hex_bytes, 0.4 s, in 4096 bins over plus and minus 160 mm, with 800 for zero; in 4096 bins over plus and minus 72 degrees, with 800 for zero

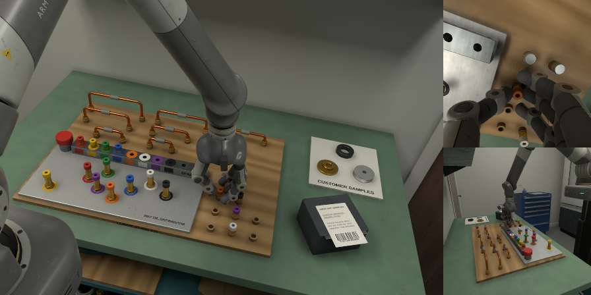R 64 708 668, 7 100 0, 99 -7 9, 14, tips 0 -19 176, 30 9 178, 0 18 179, -30 8 178. Base. Camera 758, 6 65 75, 100 -9 0

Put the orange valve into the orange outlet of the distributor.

7F9803788800800800FFF80082E7EF8008157FA8007DF7F58008057FB800800800
